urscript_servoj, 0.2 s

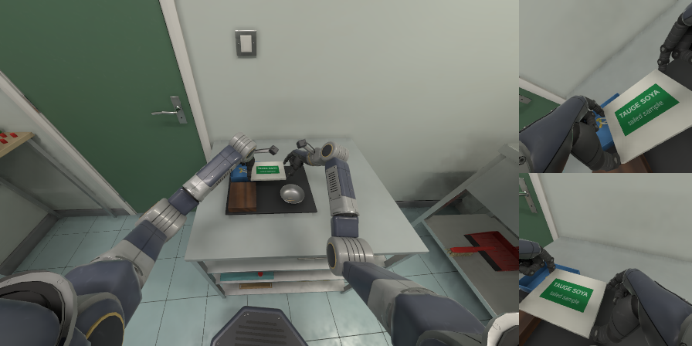R joints 0 46 -1 61 30 -71 6, 664 -73 84, -8 53 -85, 100 9 -3, 48, tips 12 4 124, 14 91 125, 6 43 74, -10 40 66, -21 39 59. L joints 12 58 -53 67 20 -79 43, 647 87 81, -3 1 -100, -99 -11 3, 48, tips 14 -3 124, 15 -90 125, 7 -43 74, -10 -40 66, -22 -39 59. Torso joints 572. Base. Camera 116 6 615, 69 5 -72, 7 -100 0
servoj([-0.0028, 0.8069, -0.0131, 1.0572, 0.5300, -1.2414, 0.1088]) # right
rq_move(128) # right
set_thumb([0.012, 0.004, 0.124]) # right
set_index([0.014, 0.091, 0.125]) # right
set_middle([0.006, 0.043, 0.074]) # right
set_ring([-0.010, 0.040, 0.066]) # right
set_little([-0.021, 0.039, 0.059]) # right
servoj([0.2054, 1.0076, -0.9330, 1.1733, 0.3445, -1.3868, 0.7589]) # left
rq_move(126) # left
set_thumb([0.014, -0.003, 0.124]) # left
set_index([0.015, -0.090, 0.125]) # left
set_middle([0.007, -0.043, 0.074]) # left
set_ring([-0.010, -0.040, 0.066]) # left
set_little([-0.022, -0.039, 0.059]) # left
set_torso([0.572])
set_base([0.000, 0.000, 0.0000])

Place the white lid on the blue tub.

servoj([-0.0983, 0.7531, -0.0501, 1.1705, 0.4632, -1.2668, 0.2589]) # right
rq_move(130) # right
set_thumb([0.015, 0.005, 0.124]) # right
set_index([0.015, 0.090, 0.125]) # right
set_middle([0.006, 0.043, 0.073]) # right
set_ring([-0.010, 0.040, 0.064]) # right
set_little([-0.021, 0.040, 0.059]) # right
servoj([0.3759, 0.9338, -0.9510, 1.3435, 0.3920, -1.4321, 0.6860]) # left
rq_move(125) # left
set_thumb([0.020, -0.003, 0.124]) # left
set_index([0.017, -0.090, 0.125]) # left
set_base([0.000, 0.000, -0.0001])
